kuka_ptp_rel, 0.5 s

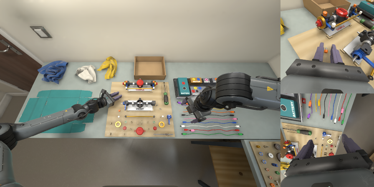R joints 120 54 -125 133 -71 6 55, 354 -262 223, 0 0 -100, -94 -33 0, 94. L joints 56 56 -104 98 8 -2 -116, 527 162 51, 58 -64 -50, -74 -68 1, 25. Torso joints 679. Base. Head 0 66. Camera 219 0 769, 41 0 -91, 0 -100 0

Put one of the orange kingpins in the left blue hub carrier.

L: PTP_REL {A1 -1.93, A2 -1.89, A3 -0.14, A4 -3.35, A5 1.70, A6 1.39, A7 -0.59}
L: GRIP(0.2)
